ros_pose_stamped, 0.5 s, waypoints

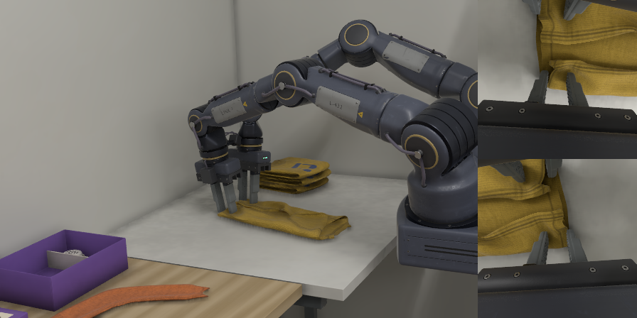R 623 -90 800, 1 13 -99, 96 -29 -3, 28. L 633 3 801, -13 -9 -99, -97 23 10, 28. Base. Camera -308 1589 1362, 48 -85 -23, -87 -48 -5
right_pose: {position: {x: 0.6234, y: -0.0895, z: 0.8001}, orientation: {x: -0.803, y: -0.592, z: -0.041, w: 0.049}}
right_gripper: {position: 0.0276}
left_pose: {position: {x: 0.6326, y: 0.0033, z: 0.8005}, orientation: {x: 0.620, y: -0.781, z: -0.003, w: 0.079}}
left_gripper: {position: 0.0276}
base: {forward: 0.0000, left: 0.0000, turn_left: 0.000}

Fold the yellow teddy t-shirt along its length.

right_pose: {position: {x: 0.6234, y: -0.0895, z: 0.7961}, orientation: {x: -0.803, y: -0.592, z: -0.041, w: 0.049}}
left_pose: {position: {x: 0.6326, y: 0.0033, z: 0.7965}, orientation: {x: 0.620, y: -0.781, z: -0.002, w: 0.079}}
base: {forward: 0.0002, left: 0.0000, turn_left: 0.000}
